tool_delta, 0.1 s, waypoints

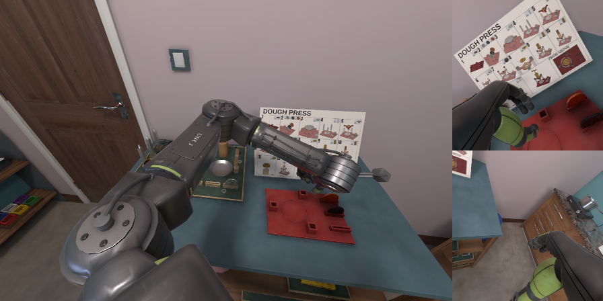R 496 323 -62, 0 100 0, 77 0 63, 96, tips 15 -12 123, 21 106 124, 4 106 125, -13 107 122, -28 104 102. L 285 443 376, 12 99 10, -11 11 -99, 25, tips 15 -27 124, 23 -67 126, 7 -66 125, -10 -40 63, -21 -39 59. Base. Head 51 38. Camera 573, 0 62 79, 100 0 0

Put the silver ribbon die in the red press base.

R499500499500500500500 L404476473500514498500t500500500i500500500m500500500r500500502l500500501 B501499499 E498500
